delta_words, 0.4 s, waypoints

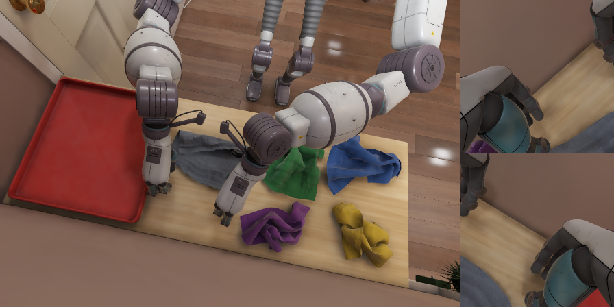R -155 720 148, -1 100 -4, -24 -5 -97, 30, tips 21 33 153, 30 83 154, 6 83 155. L 18 719 78, -4 100 -9, 42 9 90, 30, tips 21 -32 153, 30 -83 155, 6 -83 155. Base. Camera 765, 3 96 29, 100 -3 0

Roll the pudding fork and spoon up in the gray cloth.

R right 8 up 8 away 52 tipaway 3 cw 2 tipright 1 open 1t500500500i500500500m500500500 L right 30 up 7 away 47 tipaway 5 ccw 2 tipright 2 close 1t499500500i500500500m500500500 B500500500
